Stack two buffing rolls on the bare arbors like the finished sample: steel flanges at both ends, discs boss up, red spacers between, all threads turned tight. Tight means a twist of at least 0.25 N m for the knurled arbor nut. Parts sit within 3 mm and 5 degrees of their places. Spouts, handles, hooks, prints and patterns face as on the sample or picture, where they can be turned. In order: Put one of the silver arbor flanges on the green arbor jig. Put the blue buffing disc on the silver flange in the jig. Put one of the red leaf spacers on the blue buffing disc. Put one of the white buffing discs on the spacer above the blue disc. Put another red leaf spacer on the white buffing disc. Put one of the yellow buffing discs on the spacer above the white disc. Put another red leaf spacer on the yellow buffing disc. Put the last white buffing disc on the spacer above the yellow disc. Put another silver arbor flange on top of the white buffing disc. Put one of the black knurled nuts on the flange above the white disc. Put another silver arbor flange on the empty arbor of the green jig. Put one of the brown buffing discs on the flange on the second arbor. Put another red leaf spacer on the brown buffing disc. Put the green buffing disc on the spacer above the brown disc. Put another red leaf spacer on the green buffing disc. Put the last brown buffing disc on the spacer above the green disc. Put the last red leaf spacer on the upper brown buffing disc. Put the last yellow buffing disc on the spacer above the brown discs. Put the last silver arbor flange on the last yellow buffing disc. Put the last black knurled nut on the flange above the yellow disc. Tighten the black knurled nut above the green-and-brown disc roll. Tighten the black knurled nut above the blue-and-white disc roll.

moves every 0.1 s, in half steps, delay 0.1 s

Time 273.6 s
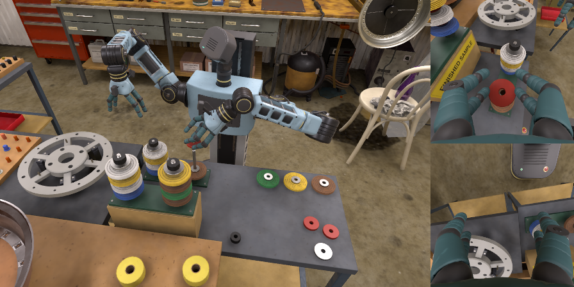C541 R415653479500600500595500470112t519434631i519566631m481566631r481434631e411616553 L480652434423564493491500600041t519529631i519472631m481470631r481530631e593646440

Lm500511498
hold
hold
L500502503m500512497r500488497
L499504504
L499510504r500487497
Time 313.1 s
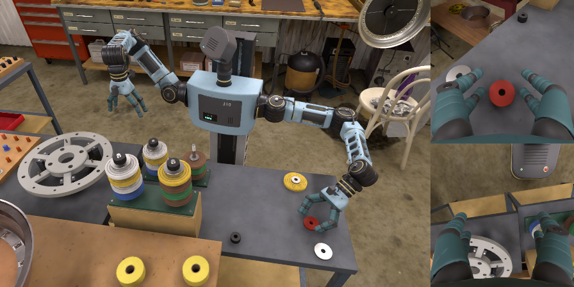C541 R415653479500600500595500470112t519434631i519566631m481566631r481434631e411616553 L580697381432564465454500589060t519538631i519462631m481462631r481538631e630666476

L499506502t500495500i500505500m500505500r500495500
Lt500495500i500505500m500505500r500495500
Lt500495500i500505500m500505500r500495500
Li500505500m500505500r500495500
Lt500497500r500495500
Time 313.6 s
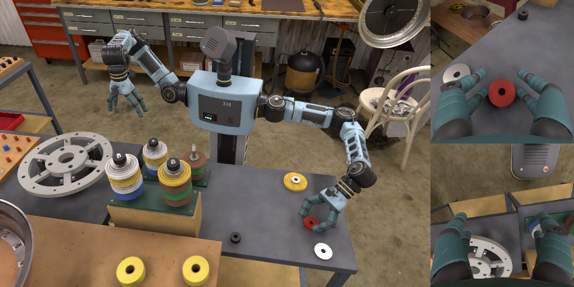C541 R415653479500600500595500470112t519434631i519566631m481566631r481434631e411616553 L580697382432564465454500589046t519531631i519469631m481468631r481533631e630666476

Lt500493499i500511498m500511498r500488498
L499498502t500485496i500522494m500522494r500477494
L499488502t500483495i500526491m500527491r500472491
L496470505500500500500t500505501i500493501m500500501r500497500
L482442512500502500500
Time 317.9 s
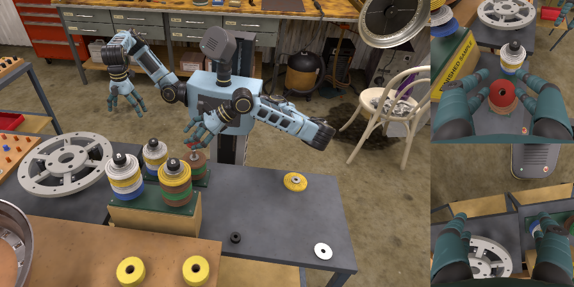C541 R415653479500600500595500470112t519434631i519566631m481566631r481434631e411616553 L480652433424564493491500600041t519528631i519471631m481471631r481530631e590651438

L500506503r500488498
L501512506
L502516504m500511498
L502520504
L502528501e510508503
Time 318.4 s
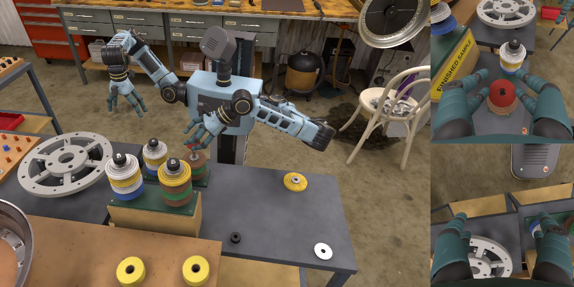C541 R415653479500600500595500470112t519434631i519566631m481566631r481434631e411616553 L480654434423564493491500600041t519528631i519471631m481471631r481530631e591652438

L502540501r500487497
L502550501
L502554501
L502552501m500512498
L502542501
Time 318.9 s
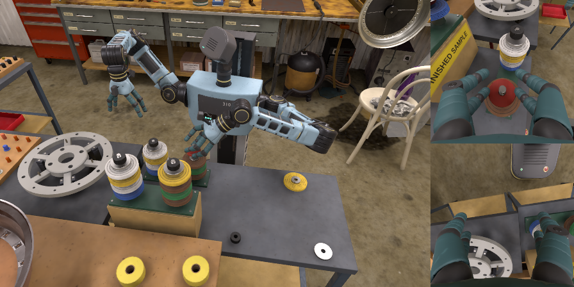C541 R415653479500600500595500470112t519434631i519566631m481566631r481434631e411616553 L480663434423564493491500600041t519528631i519471631m481471631r481529631e593655438

L502528501r500487497
L500516503t500510500i500490500m500501499r500497499
L502508501m500500499r500499499
L502504501m500498499r500501499
Li500496500m500498500r500502499
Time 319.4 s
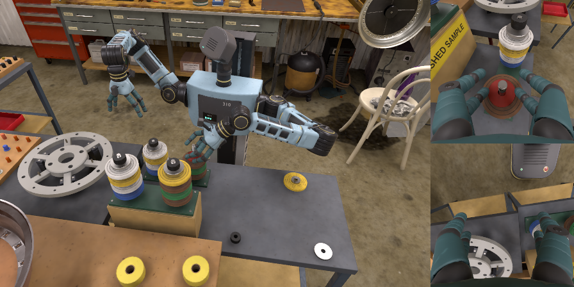C541 R415653479500600500595500470112t519434631i519566631m481566631r481434631e411616553 L480669434423564493491500600058t519537631i519463631m481469630r481530631e594658438

Lm500497500r500503500
Lm500495500r500505500
Lm500495500r500506500
Lm500495500r500505500
L508496503
L519490504
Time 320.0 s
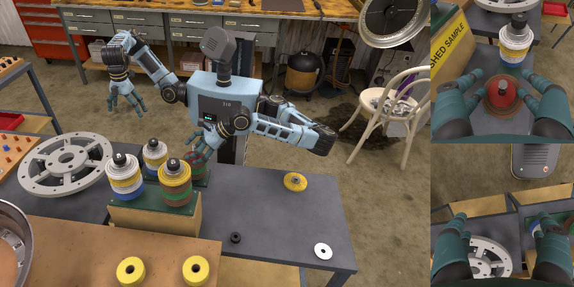C541 R415653479500600500595500470112t519434631i519566631m481566631r481434631e411616553 L480669434424564493491500600060t519538631i519462631m481463631r481537630e594658438

L543478506t500511500i500489500m500488500r500512500
L571464507t500519500i500481500m500480500r500520500
L600458505500498500500i500482500
L620462500500494500500m500488500r500512500
L633474497501492498500
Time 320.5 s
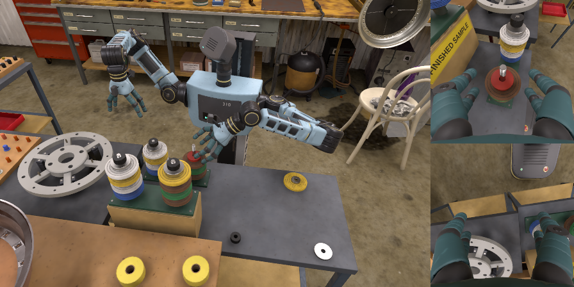C541 R415653479500600500595500470112t519434631i519566631m481566631r481434631e411616553 L493663435423564492490500600093t519555631i519446631m481445631r481554631e607658445

L638490493501492498500
L641506493501490498500
L640518490501490498500
L639528492501490498500
L635538491501490498500
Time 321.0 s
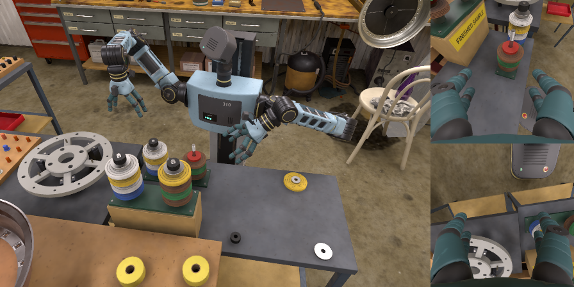C541 R415653479500600500595500470112t519434631i519566631m481566631r481434631e411616553 L522662432424564487483500599098t519557631i519443631m481442631r481557631e627663470

L633546490501490498500e549514644
L630554490501490498500e531514635
L629558492501490498500e518518626
L629560492500490497500e507516613
L626560492500490497500
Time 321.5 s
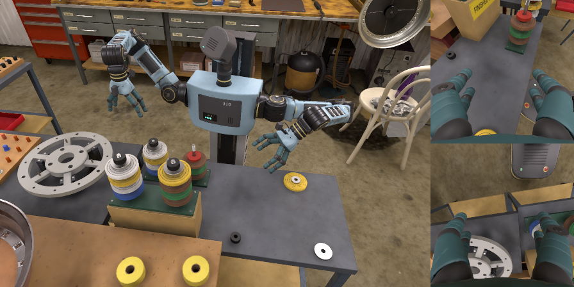C541 R415653479500600500595500470112t519434631i519566631m481566631r481434631e411616553 L547672430425563482476500597098t519557631i519443631m481442631r481557631e634665494

L622558492500490497500
L609556492501492498500
L591552494501492498500
L565546495
L540536496
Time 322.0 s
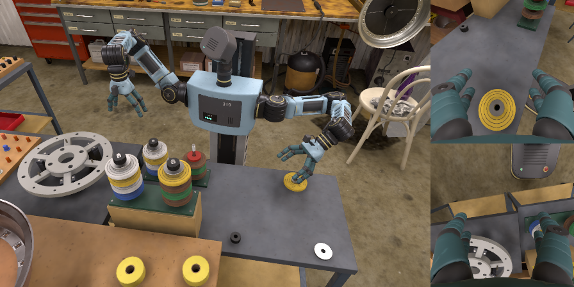C541 R415653479500600500595500470112t519434631i519566631m481566631r481434631e411616553 L573685428426563477470500595098t519557631i519443631m481442631r481557631e633668513

L520524500
hold
hold
hold
hold
hold
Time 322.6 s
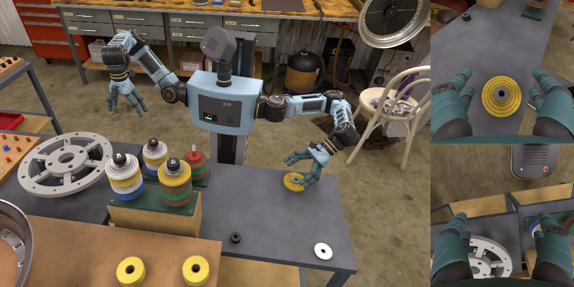C541 R415653479500600500595500470112t519434631i519566631m481566631r481434631e411616553 L577689427427564476469500595098t519557631i519443631m481442631r481557631e633668514

hold
L497498500
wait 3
L499510502
L500520500
L500534500
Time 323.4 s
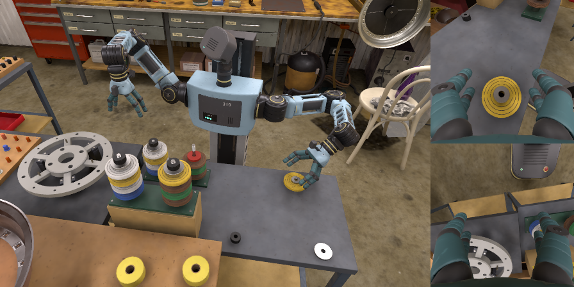C541 R415653479500600500595500470112t519434631i519566631m481566631r481434631e411616553 L576689427427564476469500595098t519557631i519443631m481442631r481557631e633668514

L500540500
L500536500
L500526503t500495500i500505500m500507500r500494500
L500514503m500511500
L499508502t500495500i500505500m500506500r500494500
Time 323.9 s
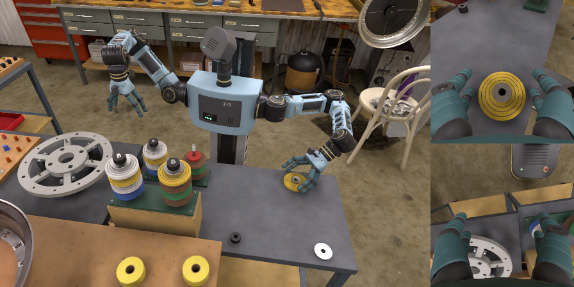C541 R415653479500600500595500470112t519434631i519566631m481566631r481434631e411616553 L577697427427564476469500595094t519555631i519445631m481445631r481555631e633668515

Lt500495500i500505500m500505500r500494500
Lt500495500i500505500m500503500r500495500
Li500505501m500506501r500494501
Lt500488501i500520501m500522500r500479501
Lt500479499i500533497m500536496r500465497
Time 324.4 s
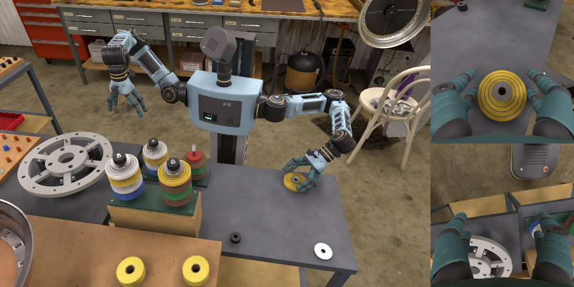C541 R415653479500600500595500470112t519434631i519566631m481566631r481434631e411616553 L576697427427564476469500595080t519548631i519452631m481450631r481550631e633668515

L499498502t500501500i500499499m500502500r500497500
L499488502m500501500
L496472502m500501500
L483442503m500503500r500496500e502502487
L463420503500502500500i500496500e506500477
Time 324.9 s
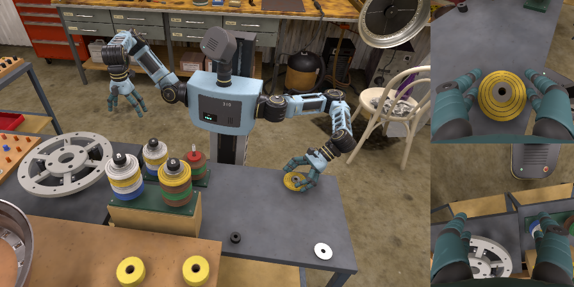C541 R415653479500600500595500470112t519434631i519566631m481566631r481434631e411616553 L576695427427564476469500595075t519546631i519456631m481450631r481550631e633668514

L432412505500504500500m500504501r500495501e509498460
L405420505500506500500m500505501r500494501e510496441
L387428507499508502500e505490427
L378434508499508502500m500506501e503488414
L375438509499510502500m500507501r500494501
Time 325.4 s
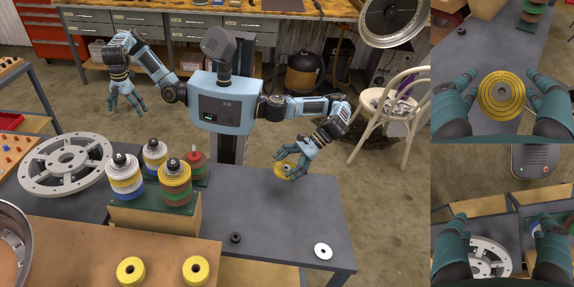C541 R415653479500600500595500470112t519434631i519566631m481566631r481434631e411616553 L562680428427565478472500596078t519547631i519453631m481450631r481549631e634667505

L374440510499510502500r500493500
L373440509500510503500m500507500
L374438510500508503500m500508500r500492500
L375438509500508503500
L375438509498508503500
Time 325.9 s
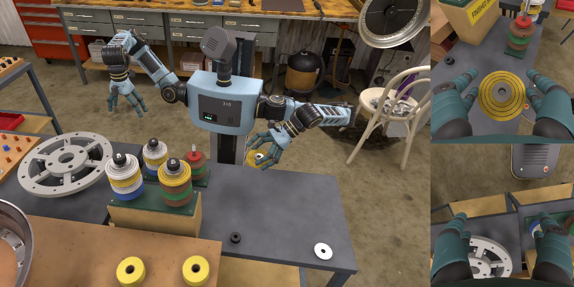C541 R415653479500600500595500470112t519434631i519566631m481566631r481434631e411616553 L535667430426565484478500598078t519547631i519453631m481451631r481549631e631664480

L373440509498508503500r500491501
L373442509498508503500m500509501e404466377
L370444510499508502500e398456392
L370450510499508502500r500490501
L373460509499508502500r500490500
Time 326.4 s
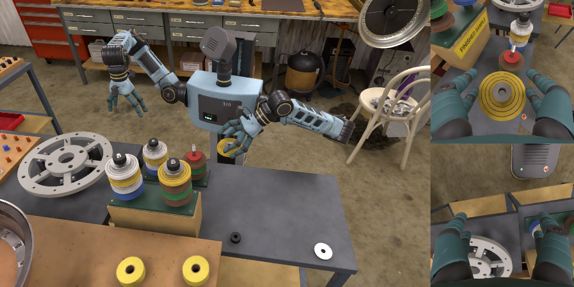C541 R415653479500600500595500470112t519434631i519566631m481566631r481434631e411616553 L509654431425565488484500599078t519547631i519453631m481451631r481549631e614658452

L377474510499508502500m500510500
L394488507499508502500r500489500
L414502507
L445514505m500510500
L470518503499502502500
